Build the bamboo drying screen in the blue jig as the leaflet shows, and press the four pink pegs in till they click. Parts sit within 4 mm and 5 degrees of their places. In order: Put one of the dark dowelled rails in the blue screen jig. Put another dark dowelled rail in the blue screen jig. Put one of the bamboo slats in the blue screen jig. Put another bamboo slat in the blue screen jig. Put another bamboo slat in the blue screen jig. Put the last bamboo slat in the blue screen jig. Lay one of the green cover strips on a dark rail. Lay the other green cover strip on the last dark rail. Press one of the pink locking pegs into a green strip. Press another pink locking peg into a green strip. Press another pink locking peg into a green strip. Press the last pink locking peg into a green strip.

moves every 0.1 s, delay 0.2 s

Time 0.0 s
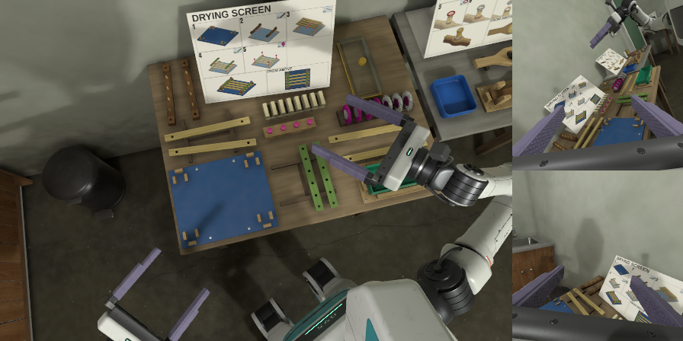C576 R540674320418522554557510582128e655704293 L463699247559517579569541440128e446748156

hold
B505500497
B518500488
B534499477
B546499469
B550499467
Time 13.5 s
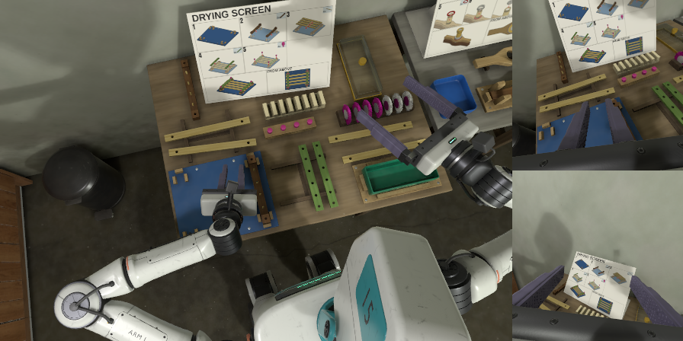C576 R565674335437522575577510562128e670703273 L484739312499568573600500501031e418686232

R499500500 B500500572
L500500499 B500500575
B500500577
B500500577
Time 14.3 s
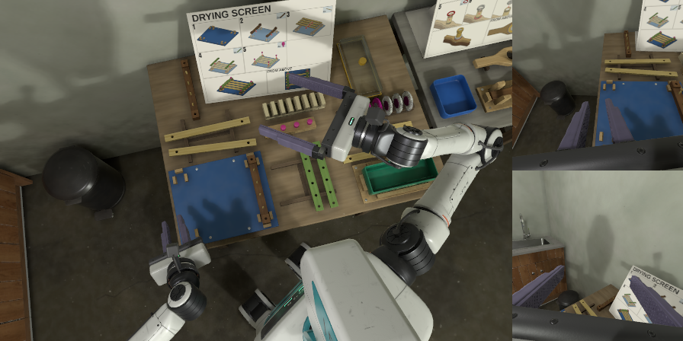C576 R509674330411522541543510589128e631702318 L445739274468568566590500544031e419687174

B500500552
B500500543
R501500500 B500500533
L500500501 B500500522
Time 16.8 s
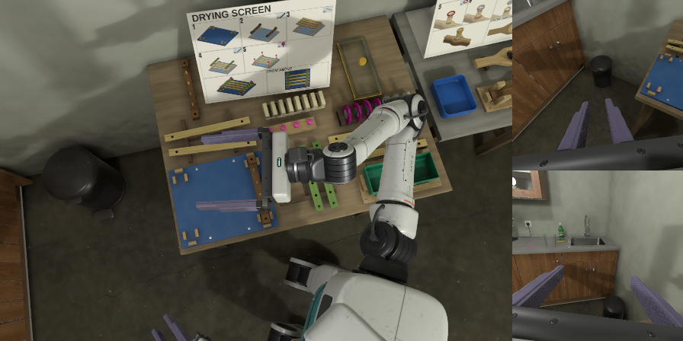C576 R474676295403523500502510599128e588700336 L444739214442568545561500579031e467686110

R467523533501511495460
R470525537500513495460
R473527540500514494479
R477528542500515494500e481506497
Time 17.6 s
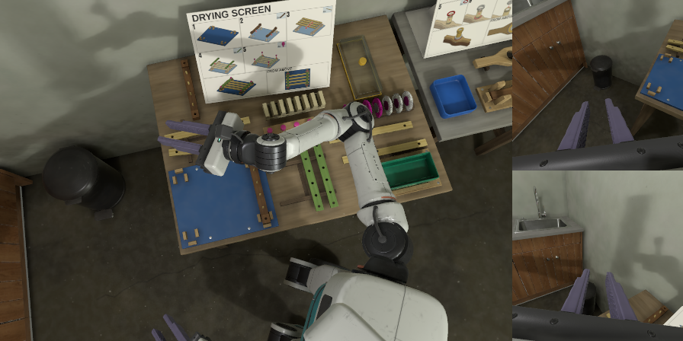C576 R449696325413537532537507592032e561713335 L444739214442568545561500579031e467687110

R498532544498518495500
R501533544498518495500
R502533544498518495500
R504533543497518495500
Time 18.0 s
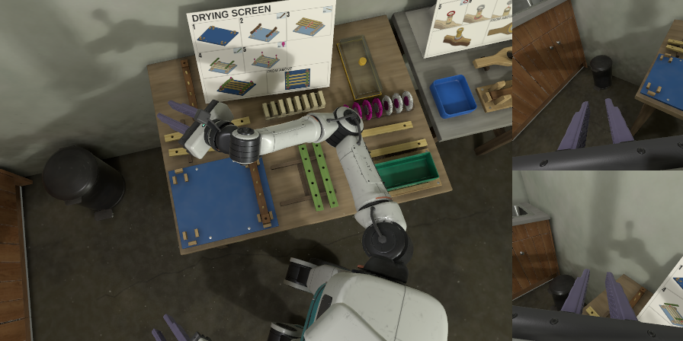C576 R446710344427546552560506580032e555717333 L444739214442568545561500579031e467687110

R504532541497517496500
R504533541497517496500e487503495
R503534540496517496500e484495496
R501534539496517497500e482488497
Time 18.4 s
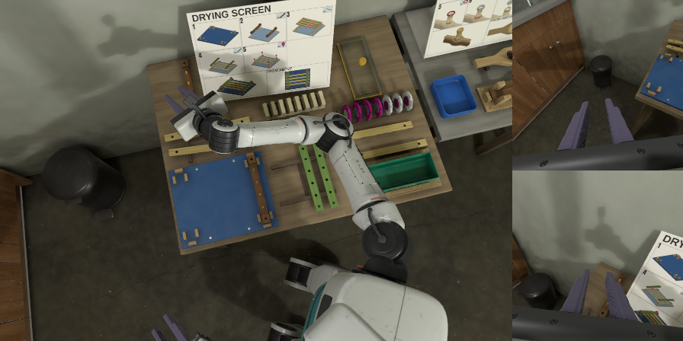C576 R447725363447553566579503561032e550720331 L444739214442568545561500579031e467687110

R499536538496517497500e478485495
R498538536496515497500e474487492
R496541530496513498500e473489489
R496541522497510499500e477492489
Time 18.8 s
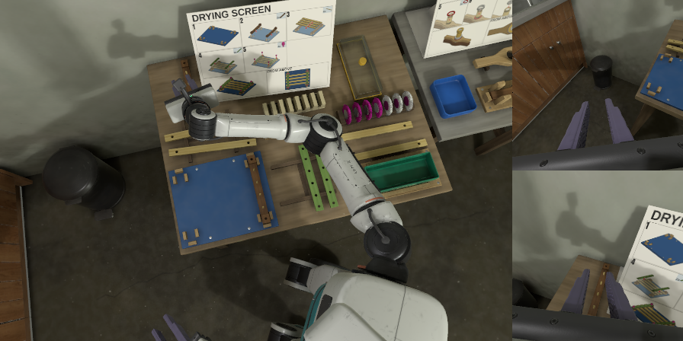C576 R447740380468560574592501538032e542716329 L444739214442568545561500579031e467687110

R497537514498506500500e483496491
R498531507e491502494
R499525502e496505497
R500517500
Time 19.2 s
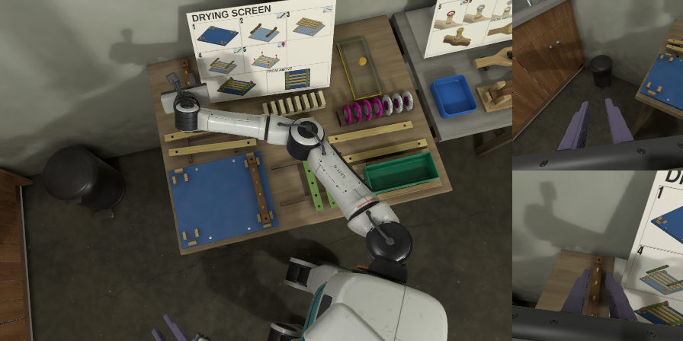C576 R446758391482564575597500524032e531713324 L444739214442568545561500579031e467687110

R500507499499500500500
hold
hold
R500502501
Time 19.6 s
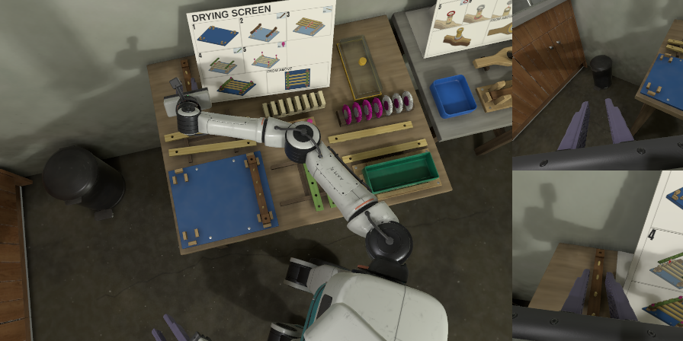C576 R446765391482564575597500523032e530714323 L444739214442568545561500579031e467687110

R499510503
R499519505e495501496
R500522505
R500520504
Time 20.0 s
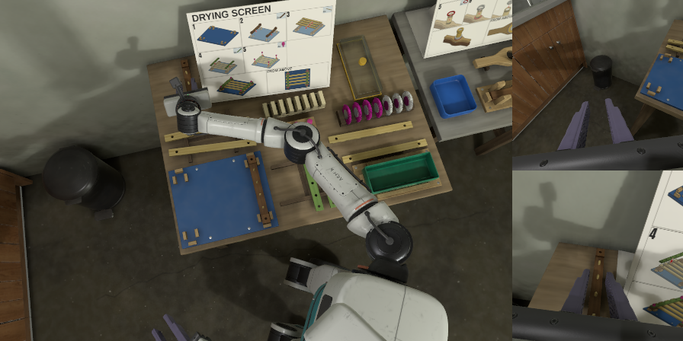C576 R445767392482565574597501523032e529715322 L444739214442568545561500579031e467686110

R500518501
R500513500
hold
R500502500
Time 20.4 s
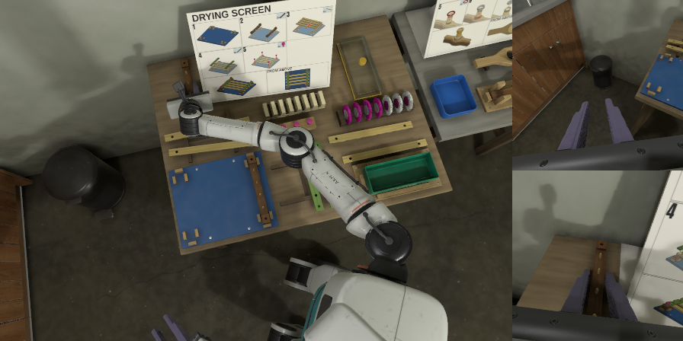C576 R445776394482565574597500523032e527717320 L444739214442568545561500579031e467687110

hold
hold
R500500500500500500469
hold
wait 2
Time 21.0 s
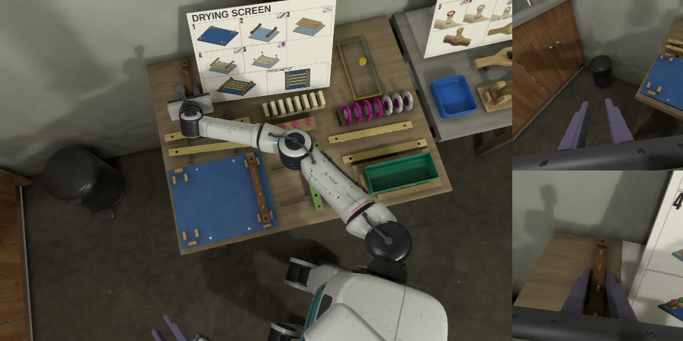C576 R445777393482564574597500523032e527718319 L444739214442568545561500579031e467687110

hold
hold
R500498500
R500489500
R499477499
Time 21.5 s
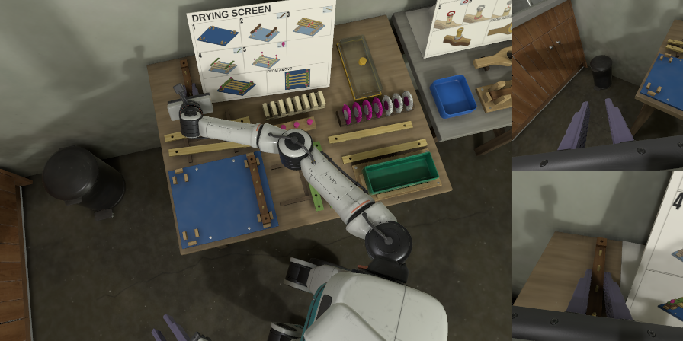C576 R445777393482564574597500523023e527718319 L444739214442568545561500579031e467687110

R499463497
R500453494
R500454481500501500500
R499462467501502500500
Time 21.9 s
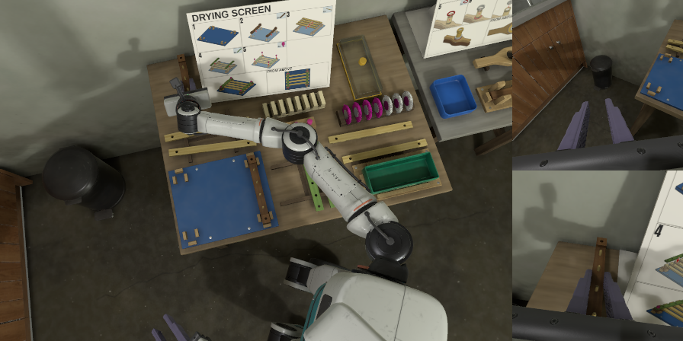C576 R445765392482564574597500523023e529714322 L444739214442568545561500579031e467687110

R498473455502503500500
R498483449501503500500
R499492445501503500500
R499497444e489497493
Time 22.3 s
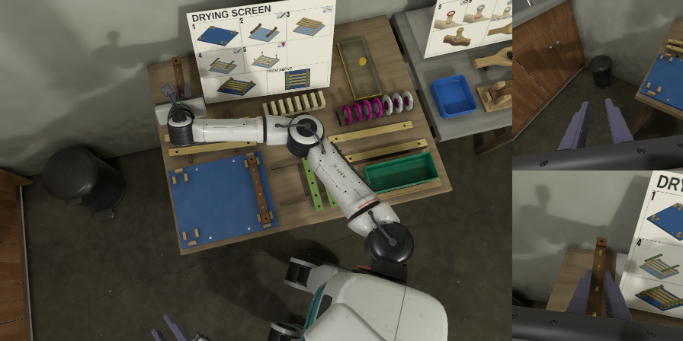C576 R444750377483563576598501521023e531708325 L444739214442568545561500579031e467687110

R499500444500502500500e487490492
R499501443e483481490
R501501443e482480488
R502500443499500499500e481478487
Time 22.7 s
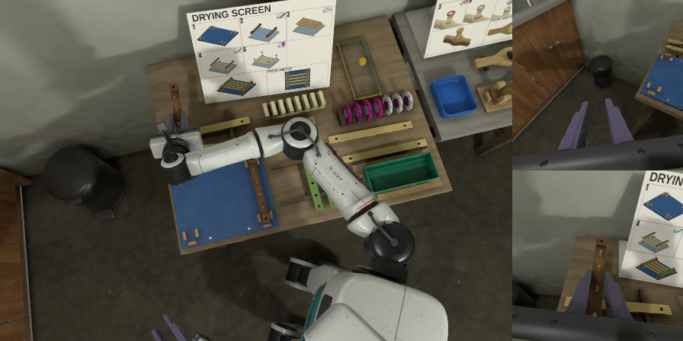C576 R444748353485562577598501518023e527706322 L444739214442568545561500579031e467686110

R502501443498499499500e481481484 Le500501499
R502502444498499499500e480484481
R502502443498499499500e479483478
R503503443498498500500e479480475
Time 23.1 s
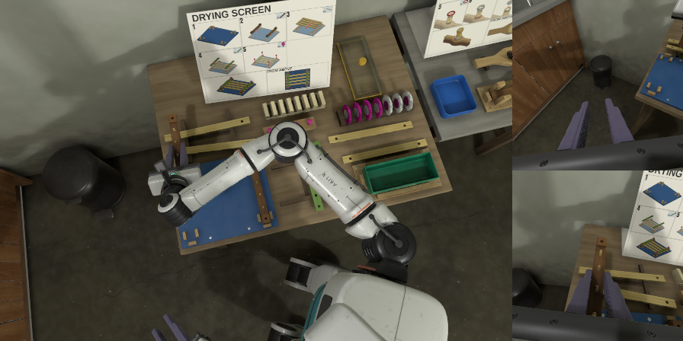C576 R445748328484563576598501519023e520697317 L444739214442568545561500579031e467687110

R503508445499498500500e479479471
R502514449499498499500e479482468
R501525462e481494471
R501534476500500500500
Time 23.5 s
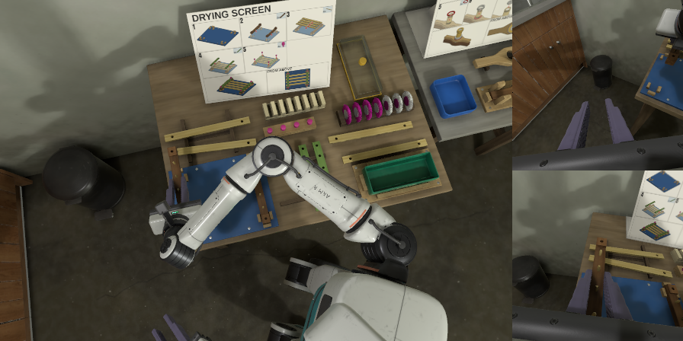C576 R446751304482564575597501522023e511689306 L444739214442568545561500579031e467687110

R500535488
R500530496
R500522499499499500500
R500515500
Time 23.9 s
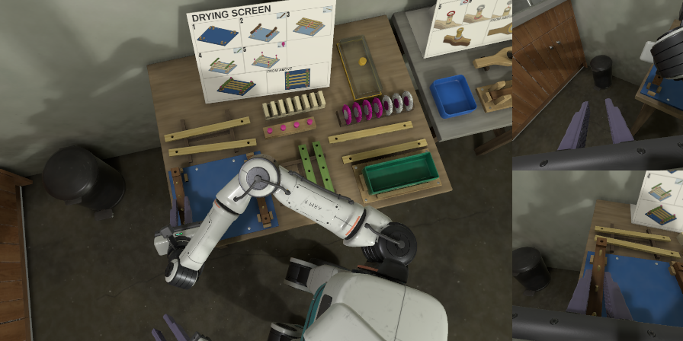C576 R447765295483564575597500522023e504692296 L444739214442568545561500579031e467687110

R500507500
hold
R500500500
hold
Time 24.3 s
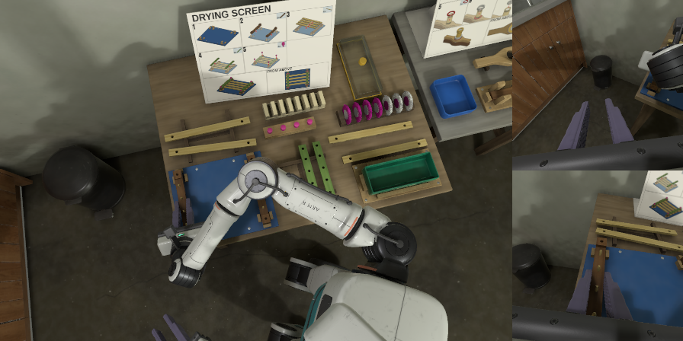C576 R446770294482565574597501523023e504696296 L444739214442568545561500579031e467687110

hold
R500503500
R501506500
R501507500
R500507500
R500507500
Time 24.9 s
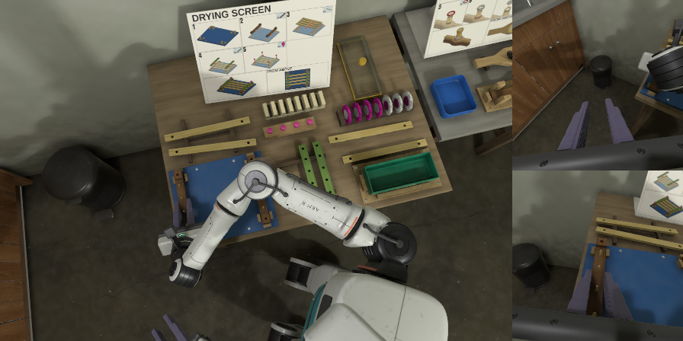C576 R447771295482565574597501523023e504697296 L444739214442568545561500579031e467687110

R500507500
hold
R500501500
hold
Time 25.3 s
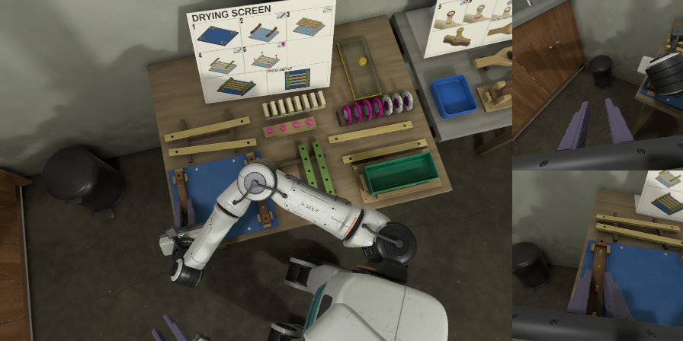C576 R447775295482565574597501523023e503698295 L444739214442568545561500579031e467687110

hold
R500500500500500500510
R500500500500500500507
hold
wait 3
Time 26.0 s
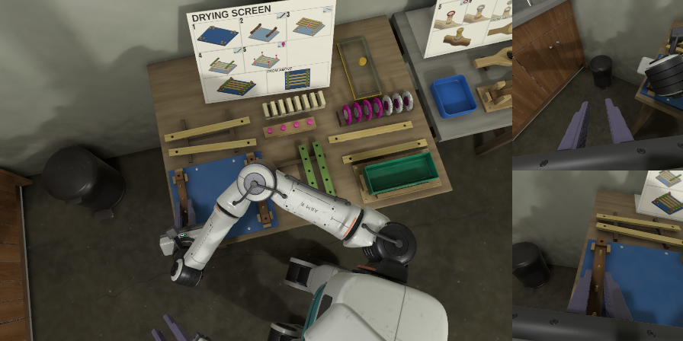C576 R447775295482564574597501523028e503699295 L444739214442568545561500579031e467687110

R500493500
R500481500
R500471505500497500500
R502466513499491500500
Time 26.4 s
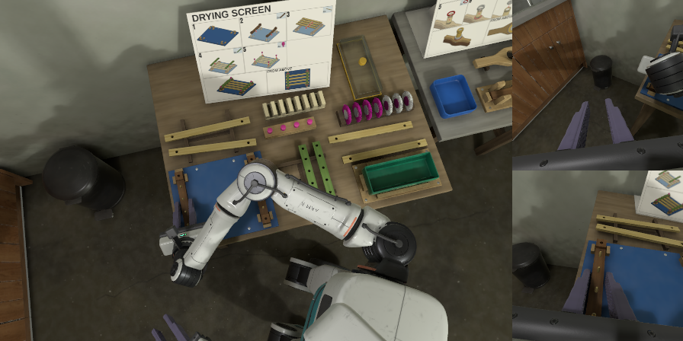C576 R447773295482564574597501523030e503698296 L444739214442568545561500579031e467687110

R503471521499486500500
R504484526499483499500
R504495527499481499500e535487537
R504499527499481499500e538490535
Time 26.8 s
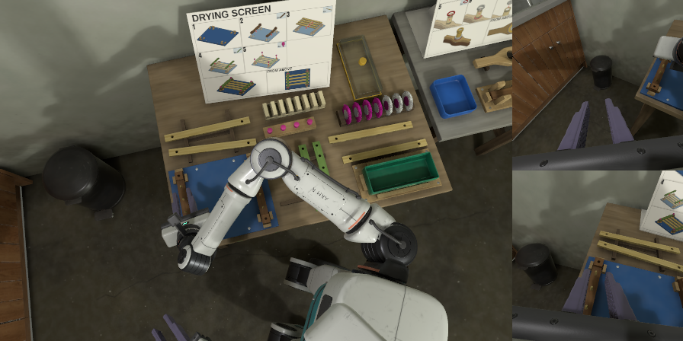C576 R448760301470565570592501538030e510688305 L444739214442568545561500579031e467687110

R505500527499481499500e542493533
R505500526499481499500
R505500526499481499500
R506501526499482499500
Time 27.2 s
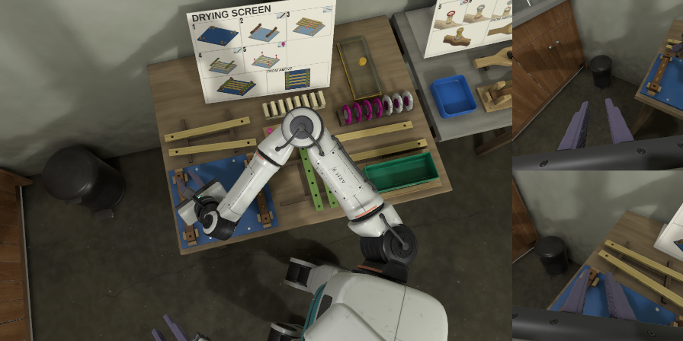C576 R450759313452567557577501563030e527684321 L444739214442568545561500579031e467687110

R506501525499481499500e553513523
R506500524500481499500e553517519
R507500526500481499500e551517513
R507501526499481499500
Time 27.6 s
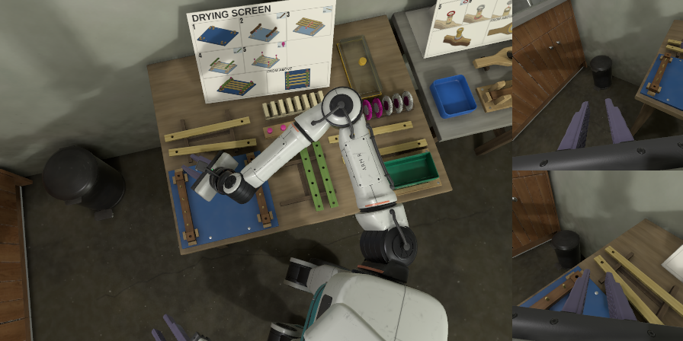C576 R452759324439568541556501583030e550686333 L444739214442568545561500579031e467687110

R507500525499481499500
R507500525500481499500e534511502
R507500524500481499500
R507501523500482499500
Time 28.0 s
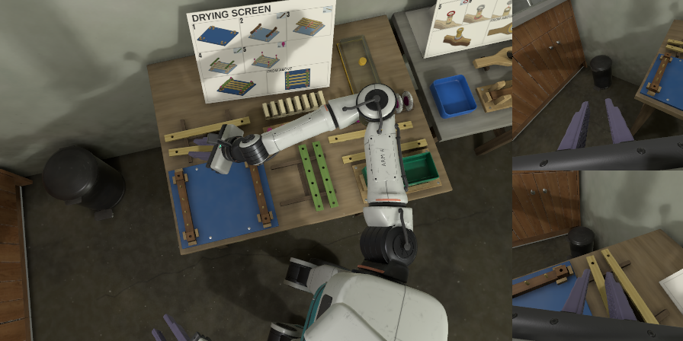C576 R455760335431570521530501595030e570692337 L444739214442568545561500579031e467687110

R506499522501483499500
R506500522501483499500
R507500521500483499500
R507502519500484499500
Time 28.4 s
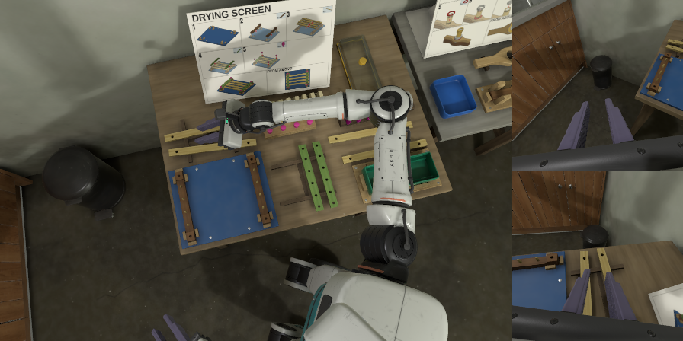C576 R458760345429571503504500600030e578695337 L444739214442568545561500579031e467687110

R506503517501485499500
R504507512501488499500
R503510508500492500500
R502508504
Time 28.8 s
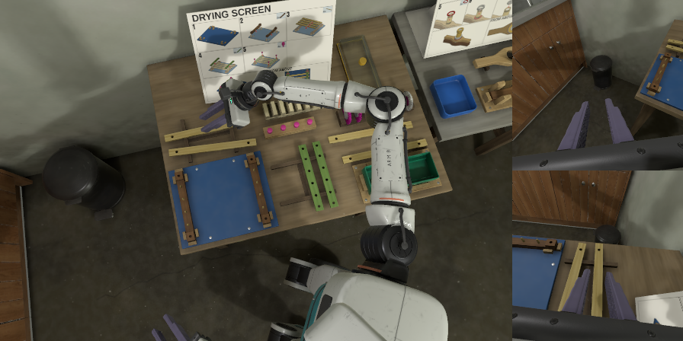C576 R461761354431572487482500598030e577696337 L444739214442568545561500579031e467687110

hold
hold
hold
R498510500
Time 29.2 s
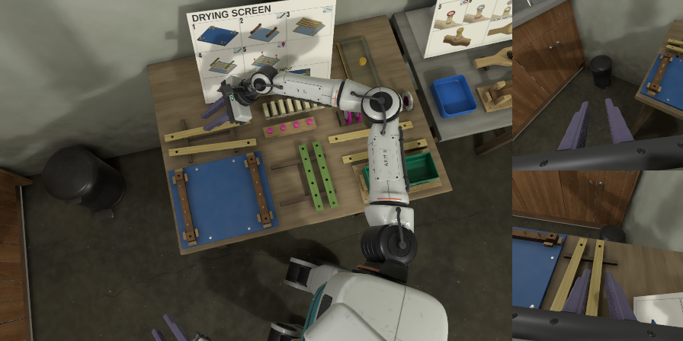C576 R462763355432571484477500597030e574697337 L444739214442568545561500579031e467687110

R495520499
R495524499
R497522499
R499517500
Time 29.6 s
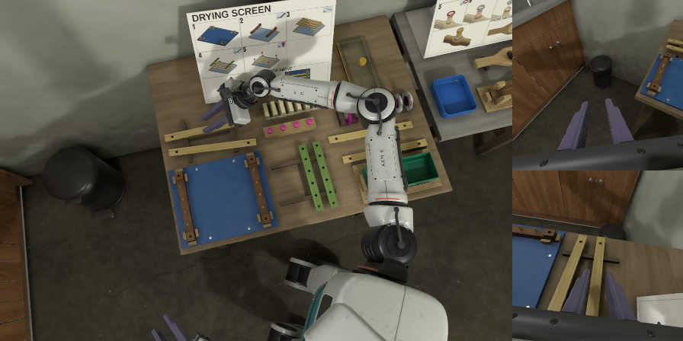C576 R460769355432572484477500597030e572698337 L444739214442568545561500579031e467687110

R500512500
R500506500
R500502500
hold
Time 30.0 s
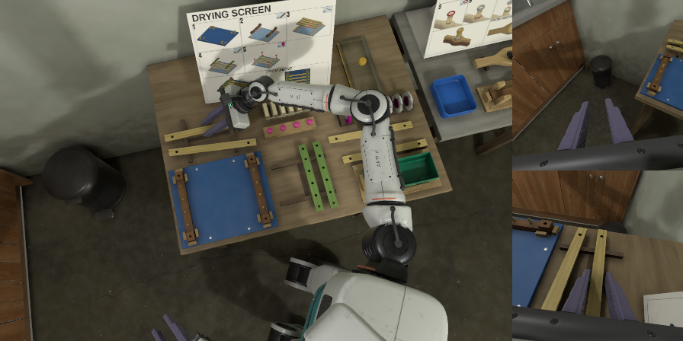C576 R460776355432572484477500597030e570700337 L444739214442568545561500579031e467687110

hold
R500500500500500499470
hold
hold
hold
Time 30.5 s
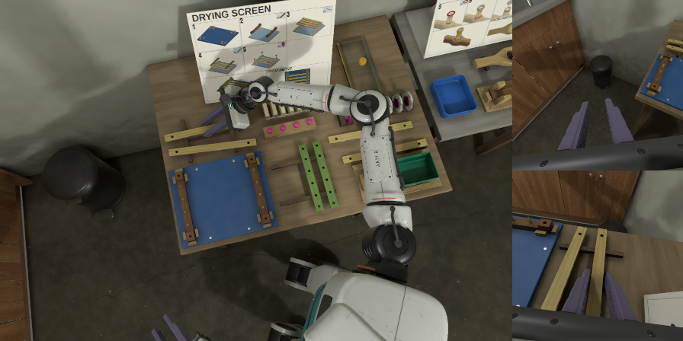C576 R460776355432572484477500597026e569700337 L444739214442568545561500579031e467687110

R500498500
R500490500
R500479498500500501500
R499469486500499501500
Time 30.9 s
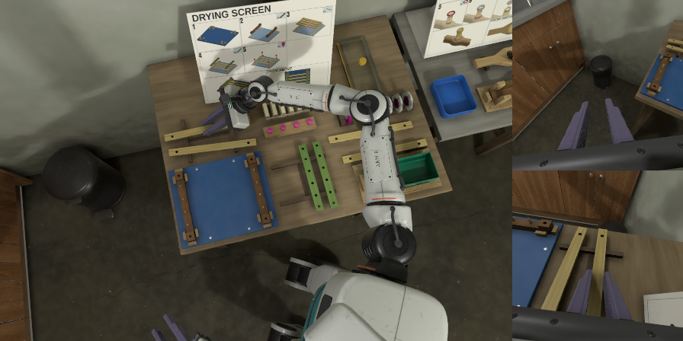C576 R460775355433572484477500597022e569700337 L444739214442568545561500579031e467687110

R499465472500497500500
R496471459500496499500
R495482450500495499500
R500492447
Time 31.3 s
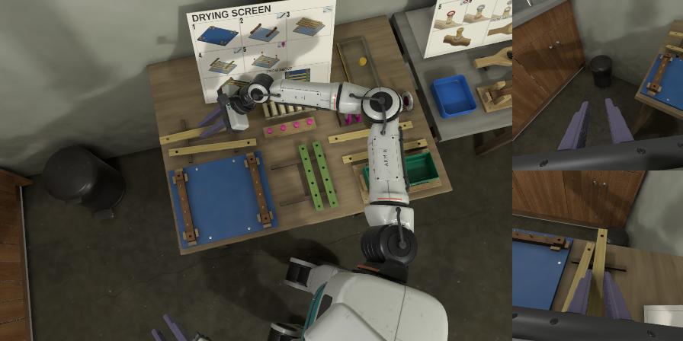C576 R459762347433572483475500597022e574697337 L444739214442568545561500579031e467687110

R508499448500498500500
R517504455499501500500
R523508464499503501500
R522511473499504501500
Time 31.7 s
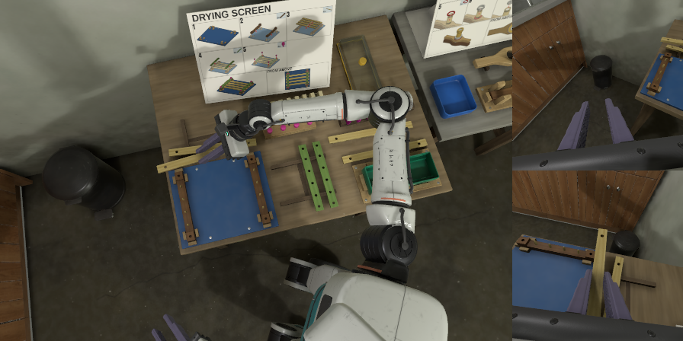C576 R461759324434573481471499596022e578696337 L444739214442568545561500579031e467687110

R517514481499503500500
R509514490
R504512496
R501508499500500500500
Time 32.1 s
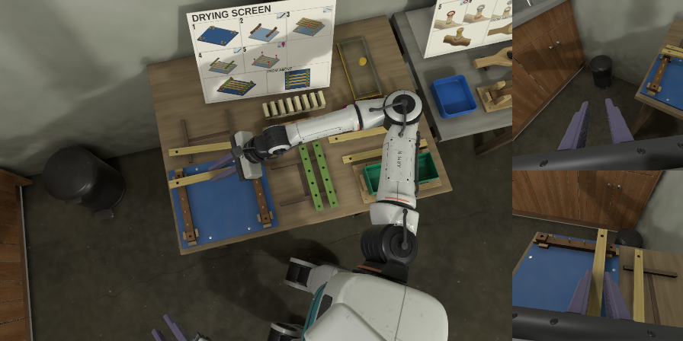C576 R469764314432572484476500597022e587698336 L444739214442568545561500579031e467687110

hold
hold
hold
hold
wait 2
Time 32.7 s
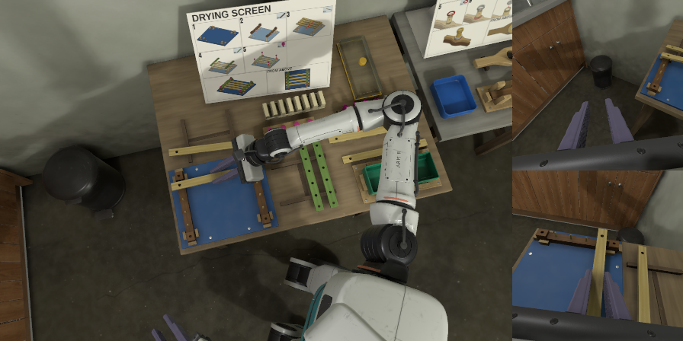C576 R470767313432572484476500597022e587699336 L444739214442568545561500579031e467687110

hold
R499503501
R499507500
R500509500
R501509500
R501508500
R500508500
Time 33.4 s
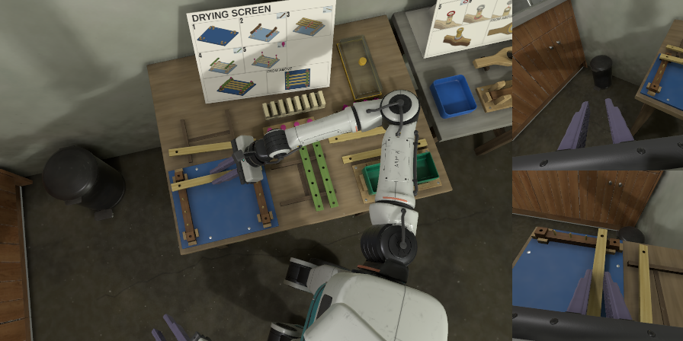C576 R469769313432572484476500597022e586699336 L444739214442568545561500579031e467687110

R500505500
hold
hold
hold
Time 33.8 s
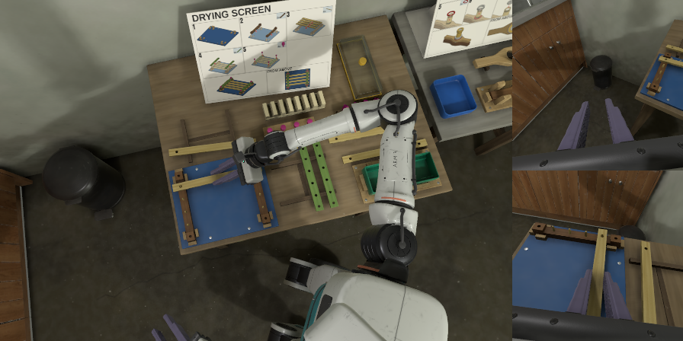C576 R469772313432572484476500597022e585699336 L444739214442568545561500579031e467687110

hold
R501501500
hold
hold
R500502500500500500510
R500502500500501500508
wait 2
R499497500
